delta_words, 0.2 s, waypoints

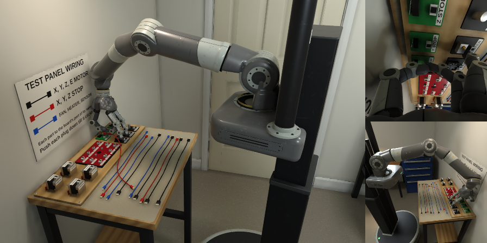R -371 659 1190, -2 98 -21, 97 -3 -22, 0, tips 0 -6 153, 30 95 176, 0 11 164, -30 94 176. Base. Camera 694, 0 45 89, 100 1 0

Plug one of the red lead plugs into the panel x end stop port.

R left 1 up 1 tipleft 1t500512494i500500500m500467474r500500500 B500500500
